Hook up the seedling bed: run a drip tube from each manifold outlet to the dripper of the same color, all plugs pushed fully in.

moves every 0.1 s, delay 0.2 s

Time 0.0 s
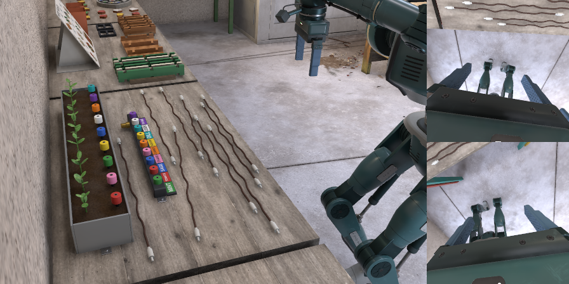C531 R574608600500600501486499599110e605566667 L564607529500600500486500599110e612565472

hold
B502499501
B509495503
B518490505
B528485508
B536481511
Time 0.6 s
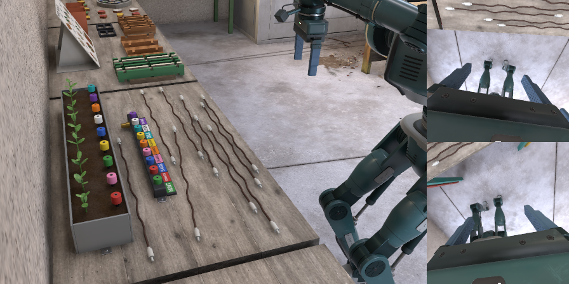C531 R573608600500600501486499599110e603566667 L563607529500600500486500599110e611565473

B543478514
B548475515
B553472516
B557470518
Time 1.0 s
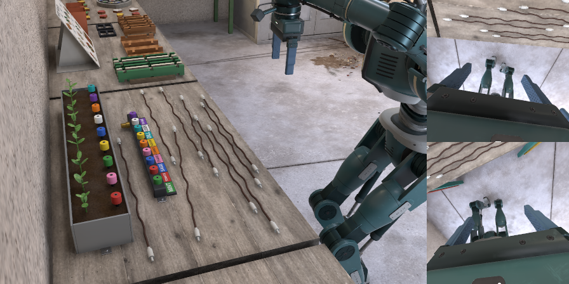C531 R553608603500600501482499598110e584566670 L546607531500600500482500598110e598565476

B560469519
B561469519
B560469518
B557470518
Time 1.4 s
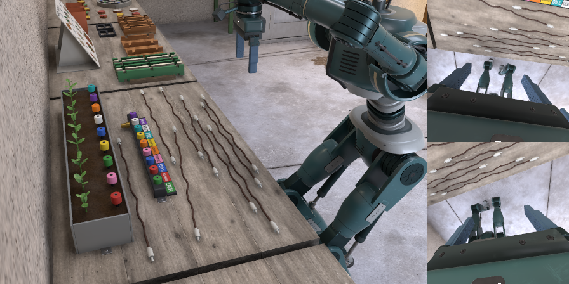C531 R524608606500600501477499597110e552566674 L521607533500600500477500597110e577565481

B554472517
B549474515
B543477513
B536481511
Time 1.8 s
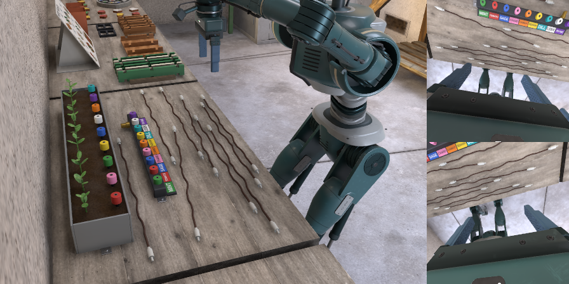C531 R496608607500600501472500596110e520566677 L496607534500600500472500596110e554565485

B528485509
B520489506
B511494504
hold
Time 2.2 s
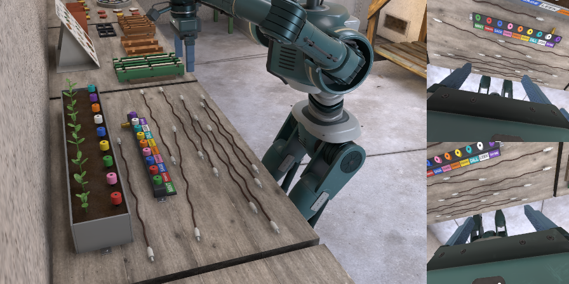C531 R479609607500600501469500595110e498566677 L481607534500600500469500595110e540565488

hold
hold
hold
hold
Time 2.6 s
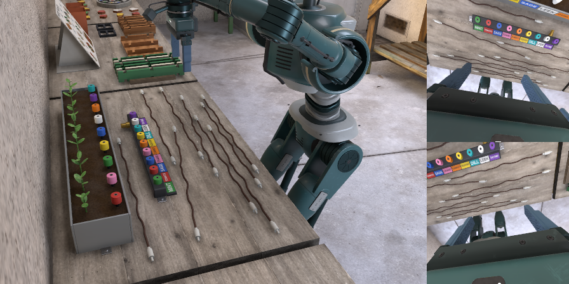C531 R477608607500600501468499595110e495566677 L480607534500600500468500595110e537565488

hold
hold
R500498500 L500498500
R500492500e500492500 L500492500e500492500
R500484500e500483500 L500484500e500483500
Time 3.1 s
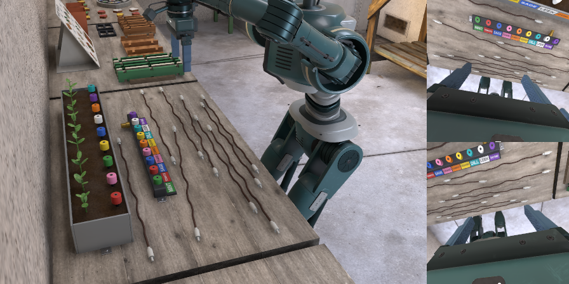C531 R477608607500600501468499595110e495566677 L480607534500600500468500595110e537565488

R500480500e500479500 L500480500e500479500
R500482500e500481500 L500482500e500481500
R500487500e500486500 L500487500e500486500
hold
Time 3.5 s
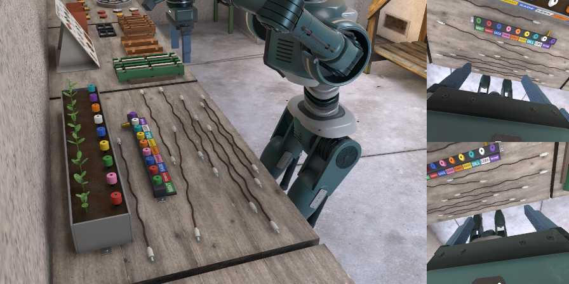C531 R477601607500600501468500595110e495560677 L480600534500600500468500595110e537559488

hold
hold
hold
hold
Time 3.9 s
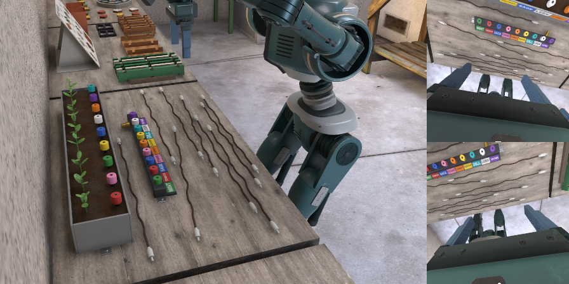C531 R477599607500600501468499595110e495556677 L480598534500600500468500595110e537556488

hold
L500500502501500500500
L500500505503500500500
L500501510505499501500
L499502514507498501500e501499499
L499501518510498501500e502498499
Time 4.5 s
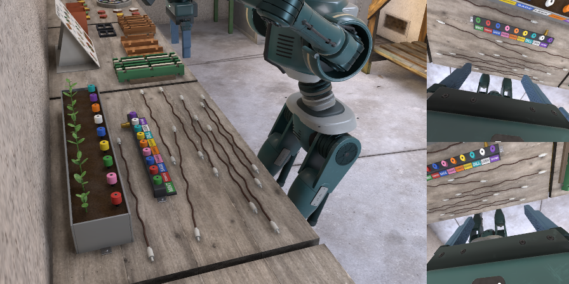C531 R477599607500600501468500595110e495556677 L480598535500600502468498595110e537556488

L500500523513497501500e502499498
L500499527516496500500e502501497
L500496531518495500500e503501496
L500493534520493500500e503502495
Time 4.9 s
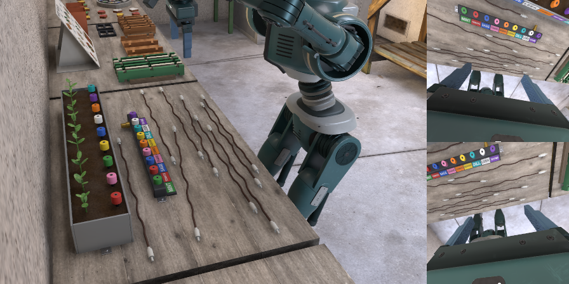C531 R477599607500600501468500595110e495556677 L480598543498599516465484592110e538556487

L500489537523491499500e503502495
L499485538525490498500e504502495
L498481537526488496500e504502495
L496476536528486495500e504502494
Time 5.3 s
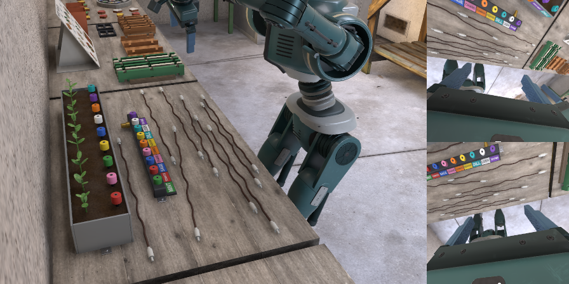C531 R477599607500600501468500595110e495556677 L479595558495589544456458580110e539557485

L493471533529484494500e504502494
L490467529530482491500e504502494
L486464523531480489500e504503493
L481463515532478488500e505503493
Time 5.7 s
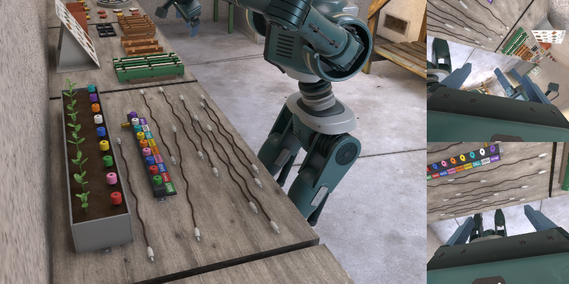C531 R477599607500600501468500595110e495556677 L478587572490569572441437551110e541557483

L476464506532476486500e506503493
L472467496531474483500e505504493
L468472487531473481500e505503493
L466480478530472480500e505503493
